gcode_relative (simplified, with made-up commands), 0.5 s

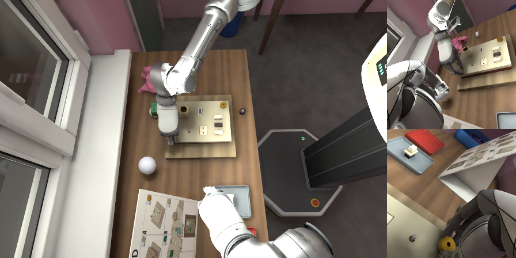R 667 -9 85, 2 -1 -100, 1 100 -1, 16, tips 16 36 134, 25 69 135, 6 67 135, -11 47 60. L 531 269 288, 0 0 -100, -51 86 1, 73, tips 9 10 133, 16 -111 135, 7 -47 80, -11 -43 71. Base. Camera 578 290 871, 2 -37 -93, -100 0 -3

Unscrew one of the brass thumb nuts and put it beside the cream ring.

T1 G91 G1 X-0.2 Y0.9 Z2.1 A0.2 B0.0 C11.6 S18.5
T1 M100 (thumb) -0.6 -15.2 4.5
T1 M100 (index) 1.2 10.6 2.9
T1 M100 (middle) -0.1 8.1 2.6
T1 M100 (ring) 0.0 -1.1 0.0
T2 G91 G1 X-0.1 Y-0.5 Z0.2 A0.0 B0.0 C0.0 S72.5
